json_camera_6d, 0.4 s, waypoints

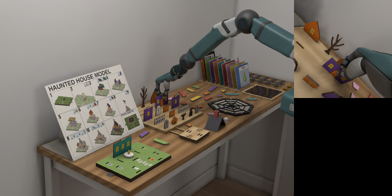R 73 -8 2187, -6 91 41, -80 -29 52, 0, tips 15 40 124, 21 55 125, 4 55 125. Base. Camera 1620, 3 -94 -35
{"arm": {"position": [0.073, -0.008, 2.187], "rotation": [-0.594, 0.293, -0.749, -0.802, -0.289, 0.523], "gripper": 0.000, "thumb": [0.015, 0.040, 0.124], "index": [0.021, 0.055, 0.125], "middle": [0.004, 0.055, 0.125]}, "base": [0.000, 0.000, 0.000]}

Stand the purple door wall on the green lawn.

{"arm": {"position": [0.076, -0.058, 2.168], "rotation": [-0.594, 0.293, -0.749, -0.802, -0.289, 0.523], "gripper": 0.000, "thumb": [0.016, 0.049, 0.121], "index": [0.020, 0.048, 0.123], "middle": [0.004, 0.052, 0.124]}, "base": [0.000, 0.000, 0.000]}
